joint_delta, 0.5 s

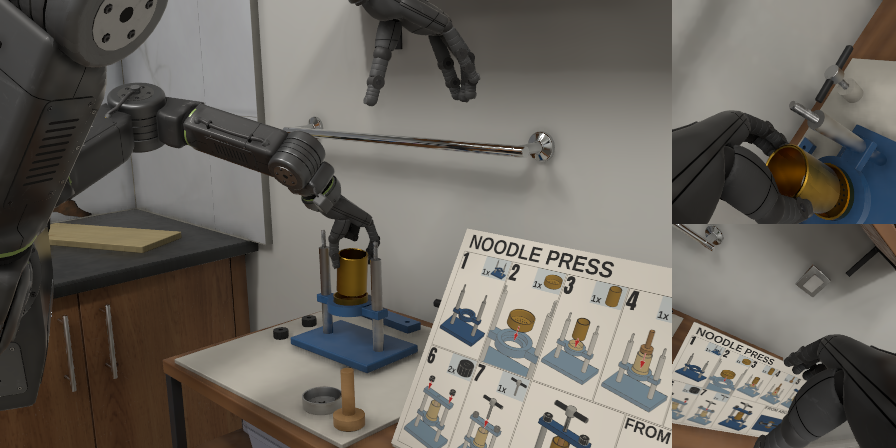R joints 157 29 -129 86 119 -71 42, 523 -158 461, 0 0 -100, 100 0 0, 81, tips 13 -10 103, 18 89 104, 3 90 105, -11 90 102, -24 88 86. L joints 120 48 -125 102 68 -65 67, 585 272 169, -3 16 -99, -99 -17 0, 44, tips 13 -11 105, 21 -68 105, 6 -67 105, -9 -35 47, -18 -36 43. Torso joints 638. Base. Camera 191 -936 515, 28 93 -22, 95 -30 -4

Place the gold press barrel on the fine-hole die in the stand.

R499500500499500500500500 L489495502498499503508485t502475495i499514498m500512497r500500500l500500500 B500500500
